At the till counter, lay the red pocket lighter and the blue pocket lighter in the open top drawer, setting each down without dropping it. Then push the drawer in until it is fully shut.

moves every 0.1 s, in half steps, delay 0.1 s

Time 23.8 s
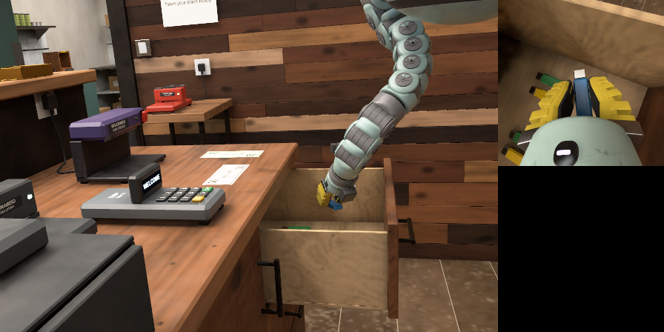C515 R545602543482577562596500528019e582533517

hold
hold
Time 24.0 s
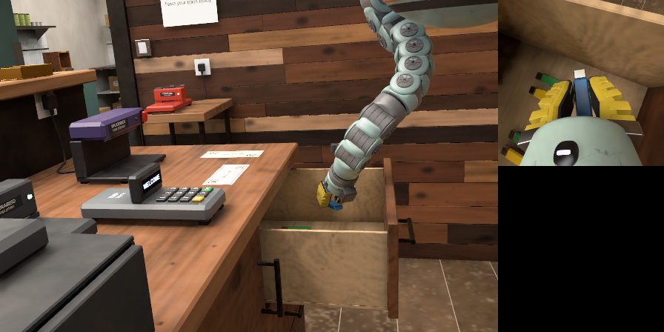C515 R545602543482577562596500528019e583533517

hold
R500514498
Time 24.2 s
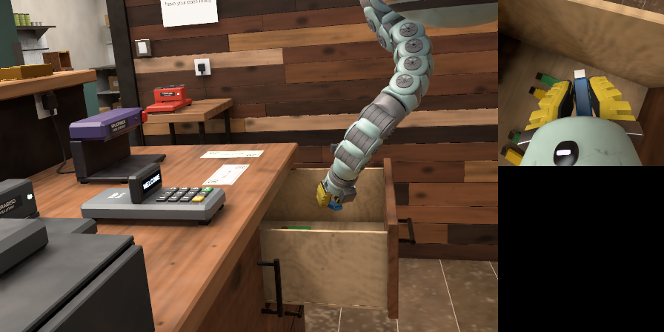C515 R545602543482577562596500528019e583533517

R498530498
R498550498
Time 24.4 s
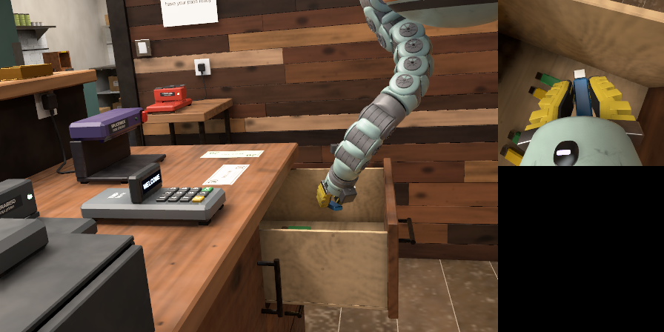C515 R545603543482577562596500528019e582534517

R498562498498502500500
R500558498
